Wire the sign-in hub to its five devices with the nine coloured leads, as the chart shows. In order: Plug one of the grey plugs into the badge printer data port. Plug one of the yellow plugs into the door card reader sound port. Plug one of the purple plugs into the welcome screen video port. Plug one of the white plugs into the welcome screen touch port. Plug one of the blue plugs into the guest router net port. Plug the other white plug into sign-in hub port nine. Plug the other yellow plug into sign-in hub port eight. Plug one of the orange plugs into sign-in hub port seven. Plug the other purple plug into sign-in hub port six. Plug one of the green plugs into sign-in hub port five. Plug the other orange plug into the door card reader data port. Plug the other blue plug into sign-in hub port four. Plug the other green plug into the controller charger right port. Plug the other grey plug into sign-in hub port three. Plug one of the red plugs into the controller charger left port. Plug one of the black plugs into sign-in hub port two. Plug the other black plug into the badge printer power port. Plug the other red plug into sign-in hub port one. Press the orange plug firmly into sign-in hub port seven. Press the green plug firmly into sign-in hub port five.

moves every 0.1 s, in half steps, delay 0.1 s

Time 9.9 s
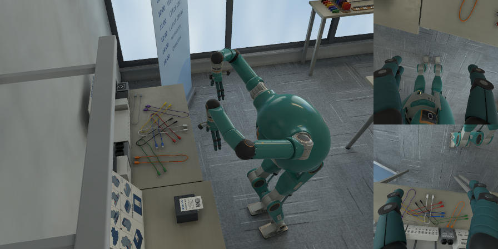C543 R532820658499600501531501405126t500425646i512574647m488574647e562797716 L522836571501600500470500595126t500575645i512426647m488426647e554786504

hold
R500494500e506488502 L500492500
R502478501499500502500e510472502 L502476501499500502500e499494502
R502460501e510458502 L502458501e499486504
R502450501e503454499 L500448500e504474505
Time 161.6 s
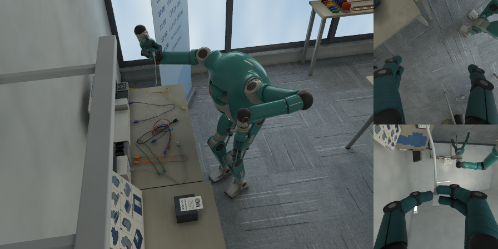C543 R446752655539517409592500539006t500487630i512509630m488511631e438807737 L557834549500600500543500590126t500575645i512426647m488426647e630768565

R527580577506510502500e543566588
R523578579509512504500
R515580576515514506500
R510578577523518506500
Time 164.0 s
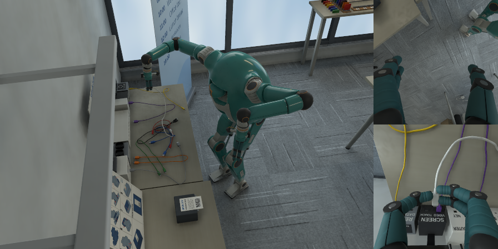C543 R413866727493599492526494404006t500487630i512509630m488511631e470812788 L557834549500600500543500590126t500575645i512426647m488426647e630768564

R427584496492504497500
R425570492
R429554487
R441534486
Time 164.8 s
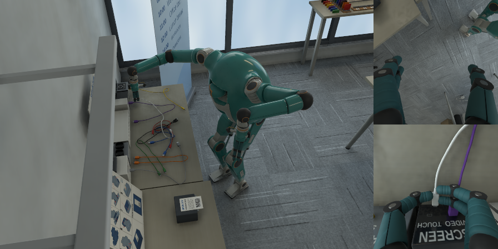C543 R390887726495599489522490403006t500487630i512509630m488511631e457826770 L557834549500600500543500590126t500575645i512426647m488426647e630768564

hold
R500498500
hold
hold
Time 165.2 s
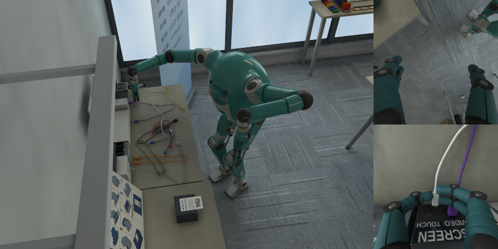C543 R390887725495599489523490403006t500487630i512509630m488511631e457826770 L557834549500600500543500590126t500575645i512426647m488426647e630768564

R485498507498500496500
R473498515497502493500
R478500511
hold
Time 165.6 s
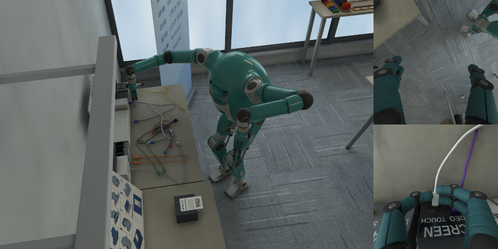C543 R386887727498599488522488403006t500487630i512509630m488511631e456826768 L557834549500600500543500590126t500575645i512426647m488426647e630768564

hold
hold
hold
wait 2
R496496502501500498500
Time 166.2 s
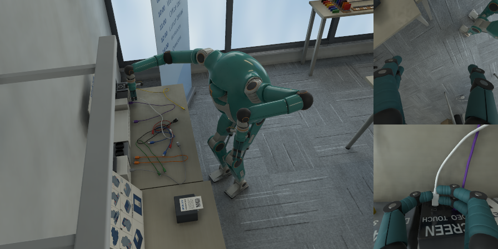C543 R386887727498599488522488403006t500487630i512509630m488511631e455826767 L557834549500600500543500590126t500575645i512426647m488426647e630768564

R492496502
R493498500
hold
hold
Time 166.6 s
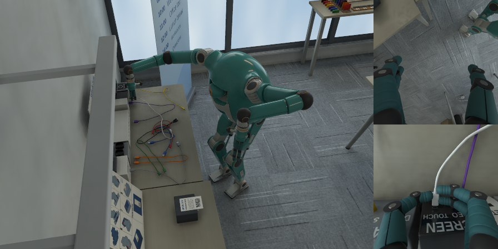C543 R384886727499599488522489403006t500487630i512509630m488511631e454826766 L557834549500600500543500590126t500575645i512426647m488426647e630768564

hold
R501500503t500511494i500492496m500490495
R499500504t500512492m500489494
R496502502i500491495
R494504501
